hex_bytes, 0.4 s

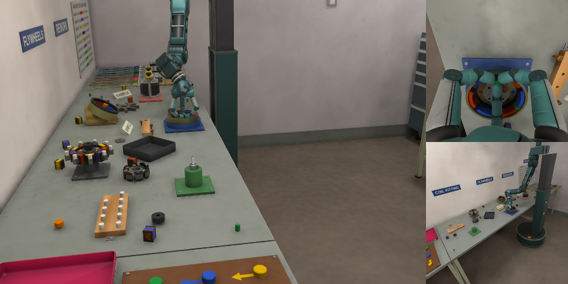R -131 488 1634, 2 99 -10, -94 5 35, 9, tips 0 -14 136, 10 6 136, -11 7 136. Base. Camera 1321, -1 34 94, 100 2 0

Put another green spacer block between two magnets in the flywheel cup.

800800800800800800D868007BE80486F8408007BB831806800800800
